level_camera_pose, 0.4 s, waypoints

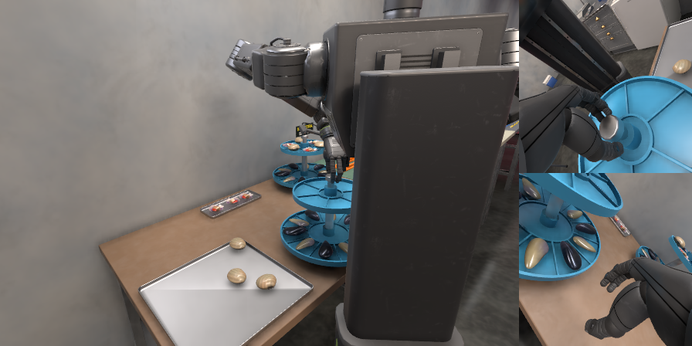R 406 433 888, 0 100 0, -87 0 50, 49, tips 13 9 104, 20 70 105, 5 70 105, -8 34 55, -18 33 50. L 201 323 797, 2 100 -2, -11 2 99, 38, tips 12 -14 105, 20 -65 105, 5 -64 105, -8 -34 56, -18 -32 49. Base. Camera 566, -2 35 94, 100 5 0
R602608472500600500413500550049t500500500i500500500m500500500r500500500l500500500 L550581449502600498489502599038t500500500i500500500m500500500r500500500l500500500 B500500500

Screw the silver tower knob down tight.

R601608472500600500413500550049 L550581449502600498418503557029t500495500i500505500m500505500l500499501
